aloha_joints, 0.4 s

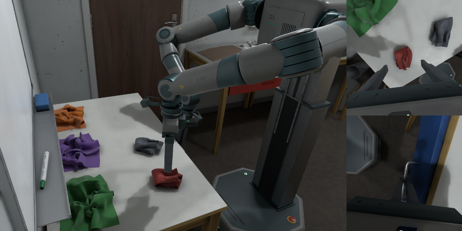R joints 70 27 -122 107 -136 60 11, 488 -130 696, 18 0 -98, 98 0 18, 12. L joints 94 24 -120 83 98 -63 29, 675 154 892, 0 0 -100, -46 -89 0, 118. Torso joints 777. Base. Camera 998 811 1469, -39 -78 -49, -90 42 5
[1.642, 0.414, -2.091, 1.445, 1.702, -1.093, 0.509, 0.92, 1.221, 0.478, -2.134, 1.873, -2.381, 1.051, 0.192, 0.09, 0.777, 0.000, 0.000, 0.000]

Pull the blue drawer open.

[1.642, 0.414, -2.091, 1.447, 1.701, -1.092, 0.510, 0.92, 1.185, 0.495, -2.138, 1.962, -2.450, 1.113, 0.264, 0.05, 0.777, 0.000, 0.000, 0.000]
